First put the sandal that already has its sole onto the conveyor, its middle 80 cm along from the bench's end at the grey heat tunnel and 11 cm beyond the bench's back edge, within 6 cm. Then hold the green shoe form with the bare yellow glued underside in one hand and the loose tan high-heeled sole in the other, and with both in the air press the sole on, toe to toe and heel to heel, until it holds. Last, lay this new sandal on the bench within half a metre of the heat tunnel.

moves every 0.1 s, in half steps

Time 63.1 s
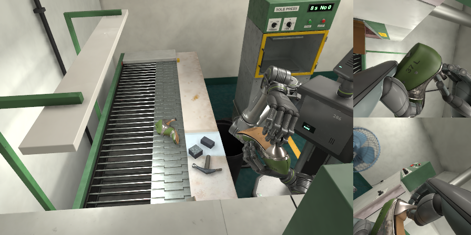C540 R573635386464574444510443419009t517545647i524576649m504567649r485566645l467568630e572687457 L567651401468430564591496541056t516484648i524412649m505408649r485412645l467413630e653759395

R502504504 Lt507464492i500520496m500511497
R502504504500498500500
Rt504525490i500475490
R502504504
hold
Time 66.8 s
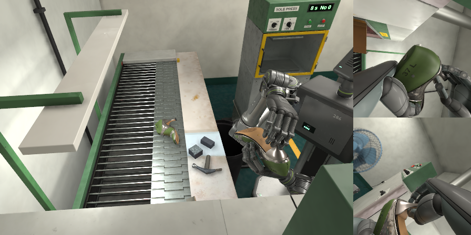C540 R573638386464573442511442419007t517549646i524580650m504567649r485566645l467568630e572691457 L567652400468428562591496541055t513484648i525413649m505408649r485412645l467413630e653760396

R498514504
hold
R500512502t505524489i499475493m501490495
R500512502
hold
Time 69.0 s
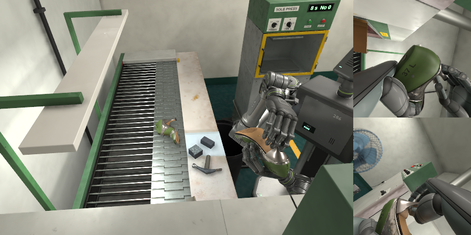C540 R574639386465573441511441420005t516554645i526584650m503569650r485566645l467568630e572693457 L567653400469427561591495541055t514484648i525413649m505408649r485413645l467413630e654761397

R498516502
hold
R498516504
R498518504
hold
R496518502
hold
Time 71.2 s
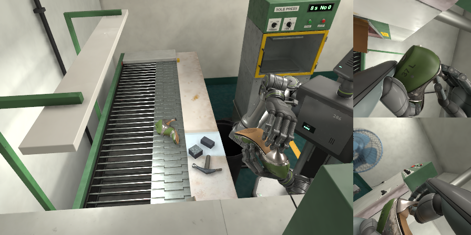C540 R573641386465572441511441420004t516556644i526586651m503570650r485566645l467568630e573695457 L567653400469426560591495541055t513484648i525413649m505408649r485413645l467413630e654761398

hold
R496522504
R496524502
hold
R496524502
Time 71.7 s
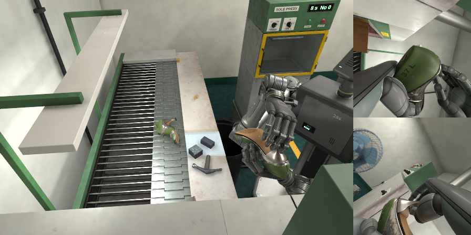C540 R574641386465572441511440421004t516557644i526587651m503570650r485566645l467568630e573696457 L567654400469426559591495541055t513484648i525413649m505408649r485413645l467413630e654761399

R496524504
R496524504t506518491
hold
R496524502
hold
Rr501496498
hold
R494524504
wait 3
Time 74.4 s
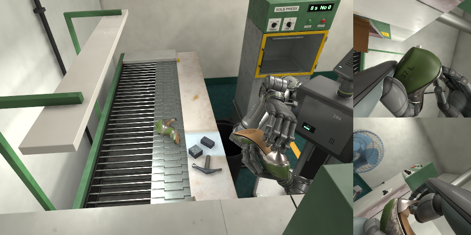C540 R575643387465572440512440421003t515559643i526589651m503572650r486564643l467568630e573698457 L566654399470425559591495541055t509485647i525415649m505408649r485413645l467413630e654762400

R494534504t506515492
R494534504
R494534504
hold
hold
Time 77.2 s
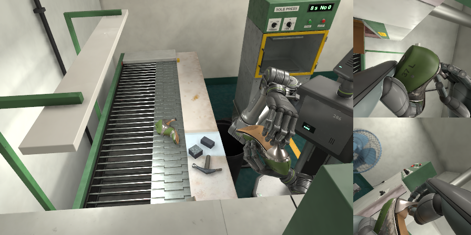C540 R573636386465575443510443419003t518554644i527583651m505565649r486562643l467568630e571689458 L567651400469429564591497541055t516485648i526414649m505410649r485416644l467413630e653759394

hold
R504490500 Lt500463492m500508499r501503500
R504488500t502524488m500496498
R502486500
R502486500
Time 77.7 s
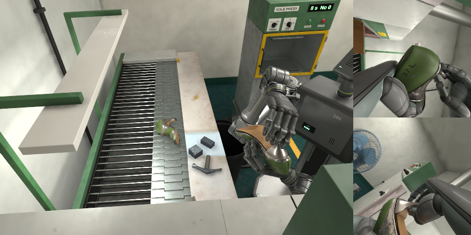C540 R573635386465575443510443418003t518553645i527582651m504564649r486562643l467568630e571688458 L567650400469430564591497541055t516484648i526414649m505409649r485416645l467413630e653759394

Lt498463492m500508498
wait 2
L502504504t498481497i499509498m500504499r500502500
Lt501500500i500501500m500501500r500501500
Rt502526486i497478493m501498498 Lt500501500i500499500m500499500r500499500l500499500
L500502504
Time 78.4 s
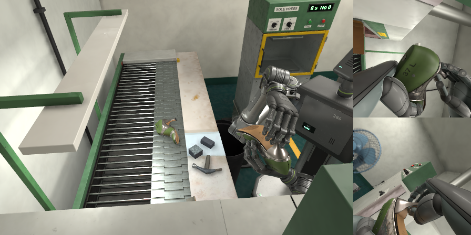C540 R573635386465575444510443418003t518553645i527582651m504564649r486562643l467568630e571687458 L567650400469430564591497541058t518487648i526412649m505409649r485416645l467413630e653759394

Lt499500500i500499500m500498500r500498500l500498500
Li500499500r500498500l500498500
Lt499503500i500495500m500495500r500494500l500494500
Lt499504500i499489500m500493500r500488500l500488500
Lt500506499i499488500m500490500r500486500l501489500
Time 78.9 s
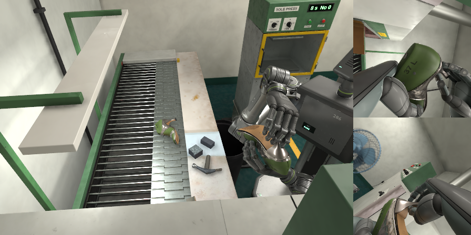C540 R573635386465574443510443419002t518554644i527583650m504565649r486562643l467568630e571687458 L567651401468430564591497541067t517490648i526406649m505403649r485409645l467405630e653759394

Rt502525487i498476493l500499500 Lt500508499i499488500m500489500r500486500l500488499
R504494502 Lt501508500i500490500m500489500r500487500l500490498
Li500492500r500491500l500491498
Lm500497500l500495499
Lt500499500l500498499
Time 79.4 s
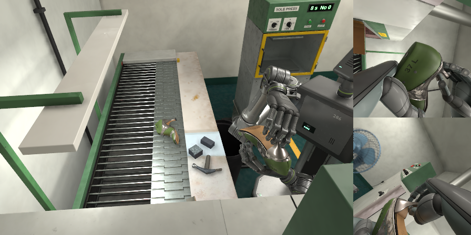C540 R573635386465574443510443419002t518554644i527583651m505565649r486562643l467567630e571687457 L567651401468430564591496541091t518499648i525391650m505390649r485390645l467389628e653759394

Lt500499500
hold
Ll500499500
hold
hold
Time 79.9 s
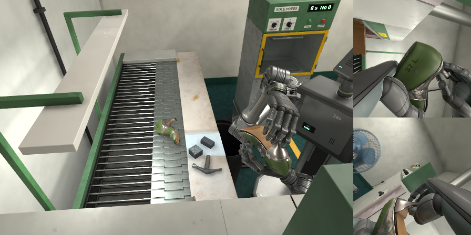C540 R573635386465574443510443419002t518554644i527583651m505564649r486562643l467567630e571687457 L567651401468430564591496541090t518498648i525390650m505390649r485390645l467388628e653759394

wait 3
Rm500498500
hold
hold
R502490506 L504500498
R499484510t503526486i497475493m501498498 L506504494
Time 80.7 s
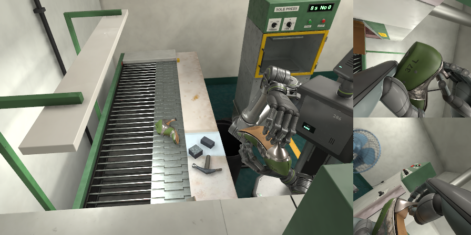C540 R573634386465574443510443419002t517554644i527583651m504564650r486562643l467567630e571687458 L567651400468430564591496541090t518498648i525390650m505390649r485390645l467388628e653759394

R497472516 L511514489
R493462522 L513522481
R486452531 L520526473
R482450539m500499500 L524526465
R471454552 L532522458
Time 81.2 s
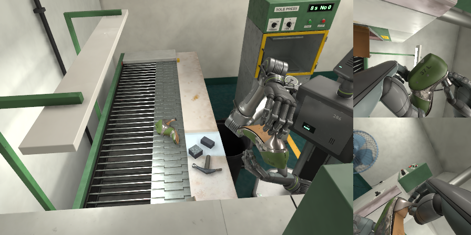C540 R570627391464574443510443419001t517554644i526583651m505564649r486562643l467567630e566679462 L570656395468430564591496541090t518498648i525390650m505390649r485390645l467388628e658762390

R460466562 L537518450
R448478571 L543512446
R442488575 L545508444
R440492577 L543504448
R442498575 L538502458
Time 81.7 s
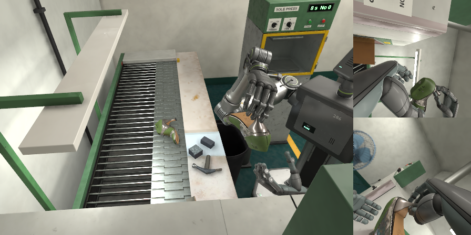C540 R558623405464574443511442419001t517554644i526583651m505564649r486562643l467567630e555675479 L579660383468430564591496542090t518498648i525390650m505390649r485390645l467388628e670764376

R450514561 L528500472
R459536544502502502500t503527486m500501500 L519500483
R473564517502504502500
R482586495502504502500
R491602477502504502500
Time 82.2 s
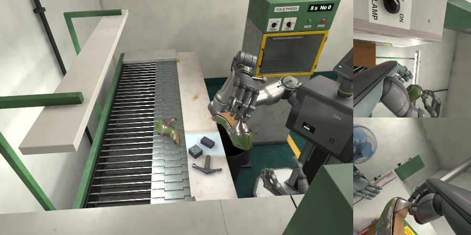C540 R549634413463574444510443419001t517555644i526583651m505565649r486562643l467567630e550685490 L582660379468430564591496541090t518498648i525390650m505390649r485390645l467388628e675763371

R496610472502506502500
R498612472504506502500
R498614472504506504500
R498614472504506504500
R498614472
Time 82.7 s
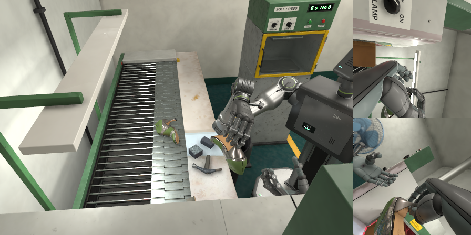C540 R547660406459574446507444418002t517555644i526583651m505565649r486562643l467567630e557711484 L582660379468430564591496541090t518498648i525390650m505390649r485390645l467388628e675763371

R498612472502506502500
R498612472502506502500
R498612472502506504500
R498612472504506504500t503527485m500499500
R495610476
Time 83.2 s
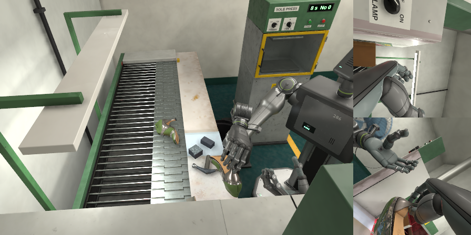C540 R546686399455573449505445417002t517555644i526583651m505565649r486562643l467567630e573736480 L582660379468430564591496541090t518498648i525390650m505390649r485390645l467388628e675763371

R493604480502504502500
R489594485
R484584491502502502500
R482572497
R484562501
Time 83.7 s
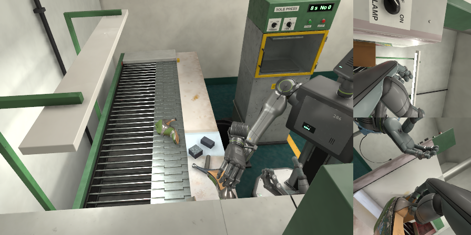C540 R542708395453573450504446416002t517554644i526583651m505565650r486562643l467567630e587752481 L582660379468430564591496541090t518498648i525390650m505390649r485390645l467388628e675763371

R486546501
R490530501
R496516502
Rt503528485i499476494
hold
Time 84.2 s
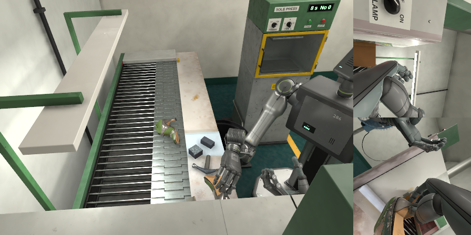C540 R540716395453573450504446416002t517555644i526583651m504565650r486562643l467567630e590757484 L582660379468430564591496541090t518498648i525390650m505390649r485390645l467388628e675763371

hold
hold
hold
hold
L502496504
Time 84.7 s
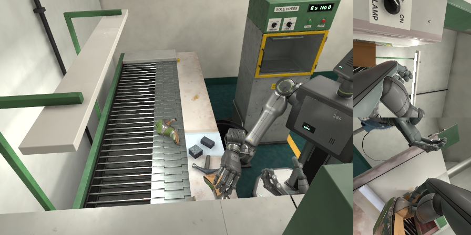C540 R540716395453573450504446416001t517555644i528583651m504565650r486562643l467567630e590757484 L582660379468430564591496541090t518498648i525390650m505390649r485390645l467388628e675763371

hold
L502496506
hold
hold
hold
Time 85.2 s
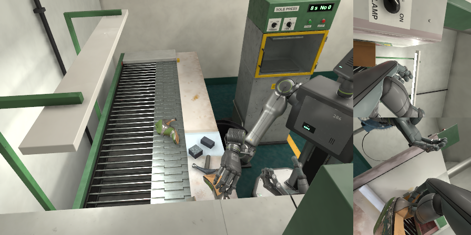C540 R540716395453573451504446416001t517555644i528583651m504565650r486562643l467567630e590757484 L582660379468430564591496541090t518498648i525390650m505390649r485390645l467388628e675763371

Rt503528484m500499500
hold
hold
hold
hold
hold
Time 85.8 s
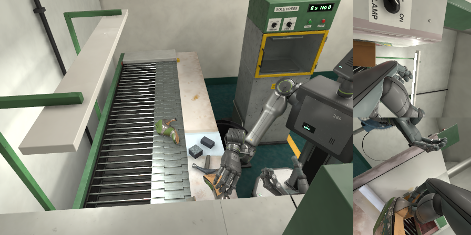C540 R540716395453573451504446416002t517555644i528583651m504565650r486562643l467567630e590757484 L582660379468430564591496541090t518498648i525390650m505390649r485390645l467388628e675763371

R502500504
R502506504500500498500
R500518504500500496500
R498528504498500494500
R496538506498500492500
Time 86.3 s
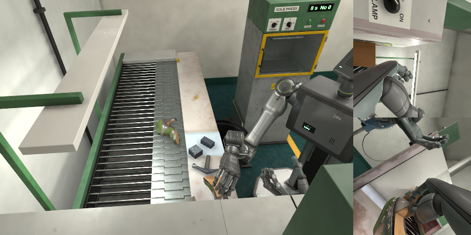C540 R539720395456574450502445417001t517555644i528583651m504565650r486562643l467567630e591758485 L582660379468430564591496541090t518498648i525390650m505390649r485390645l467388628e675763371

R494542506496500492500
R496542506498500492500
R498538504498500494500t504528484m500499499
R500528504
R502522504
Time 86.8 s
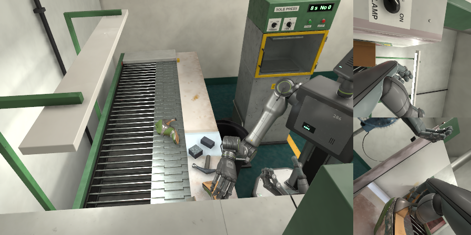C540 R538730396459576449499443418001t517555644i528583651m504565650r486562643l467567630e594763490 L582660379468430564591496541090t518498648i525390650m505390649r485390645l467388628e675763371

R502514502
R502510502
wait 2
R502500502
L500498502
hold
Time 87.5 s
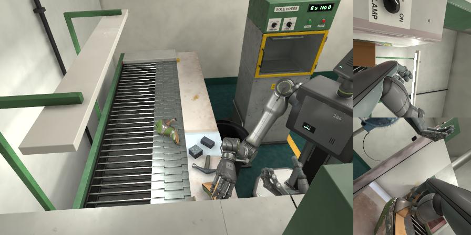C540 R538732396459575448499443418001t516556644i528583651m504566650r486562643l467567630e596765490 L582660379468430564591496541090t518498648i525390650m505390649r485390645l467388628e675763371

hold
hold
R500502502500500500500t503515493i498488497m500499500
Rt500499500i500499500m500499500
Ri500501500m500501500r500501500l500501500
Rt500499500
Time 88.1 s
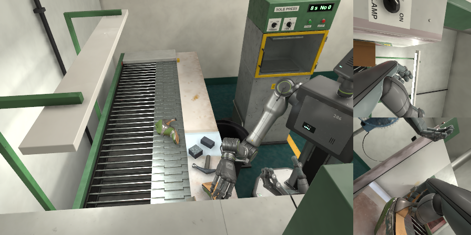C540 R538732396459575448499443418005t516554644i528585652m504566650r486562643l467568630e596765491 L582660379468430564591496541090t518498648i525390650m505390649r485390645l467388628e675763371

Rt501500500m500502500r500502500l500502500
Rt500499500i500500499m500502500r500502500l500502500
Rt501494500i500503499m500506499r500506500l500506500
Rt502484502i499503498m501509498r500511501l500508500
Rt502479503i498504498m501512499r500511501l501510500
Rt501481503i498504499m501516499r500512501l500511500
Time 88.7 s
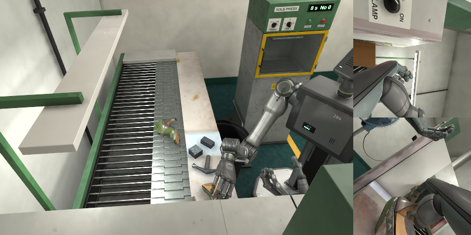C540 R538733396459575448499443418025t517540646i527589649m505576649r486573644l467577630e596765490 L582660379468430564591496541090t518498648i525390650m505390649r485390645l467388628e675763371

Rt500485502i499506500m500512500r499512501l501512500
Ri499503500r499511501l500510500
Ri499500500m500501501
Ri500497500
Ri500497500
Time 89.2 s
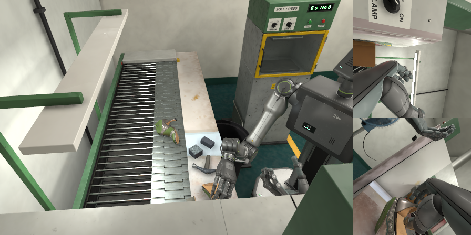C540 R538732396459575448499443418047t517525648i525592649m505587649r485587645l467590630e596765490 L582660379468430564591496541090t518498648i525390650m505390649r485390645l467388628e675763371

Ri500497500
Ri500497500
Ri500497500
hold
hold
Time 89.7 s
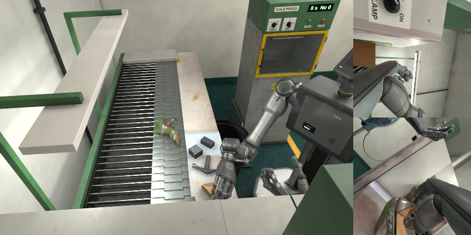C540 R538732396459575448499443418045t517525648i525588649m505587649r485587645l467590630e596765490 L582660379468430564591496541090t518498648i525390650m505390649r485390645l467388628e675763371

hold
hold
R504496504t501497500i500502500m500503500r500503500l500503500
R506492506
R509482513
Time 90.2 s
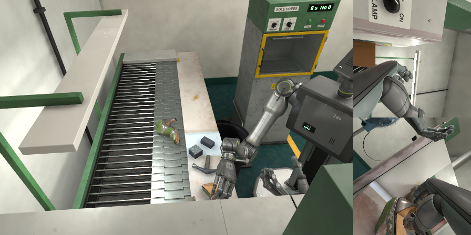C540 R539732396459575448499443418049t518523648i525589649m505589649r485589645l467592630e596765490 L582660379468430564591496541090t518498648i525390650m505390649r485390645l467388628e675763371

R515472519t500499500
R521460525t500497500i500502500m500502500r500503500l500502500
R526450530t500495500i500505500m500505500r500505500l500505500
R530438530
R532430528
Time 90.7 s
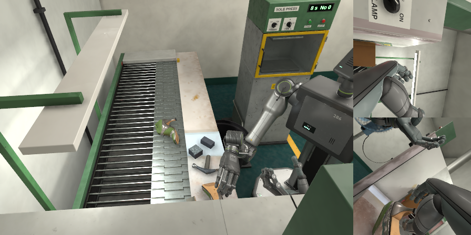C540 R543723401459575448499443418058t518518648i525593649m505594649r485594645l467597630e593763491 L582660379468430564591496541090t518498648i525390650m505390649r485390645l467388628e675763371

R535420524
R535414520
R533418518
R527430516
R519450511
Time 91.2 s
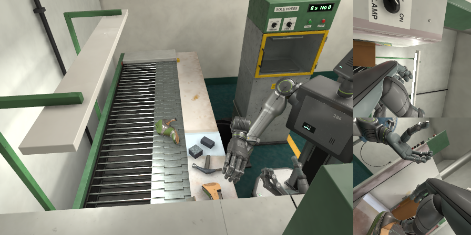C540 R550706405459575448499443418060t518517648i525594649m505595649r485595645l467598630e585755487 L582660379468430564591496541090t518498648i525390650m505390649r485390645l467388628e675763371

R512468507
R508484504
R504492502
hold
hold
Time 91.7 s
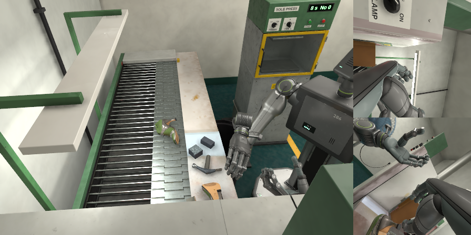C540 R552702406459575448499443418060t518517648i525594649m505595649r485595645l467598630e583752486 L582660379468430564591496541090t518498648i525390650m505390649r485390645l467388628e675763371

hold
hold
hold
hold
hold
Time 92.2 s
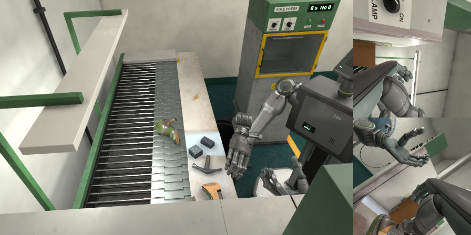C540 R551702406459575448499443418060t518517648i525594649m505595649r485595645l467598630e583752486 L582660379468430564591496541090t518498648i525390650m505390649r485390645l467388628e675763371

hold
hold
hold
hold
hold
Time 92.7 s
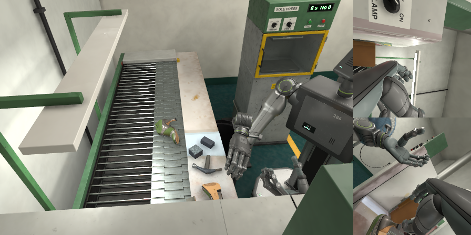C540 R551702406459575448499443418060t518517648i525594649m505595649r485595645l467598630e583752486 L582660379468430564591496541090t518498648i525390650m505390649r485390645l467388628e675763371

done
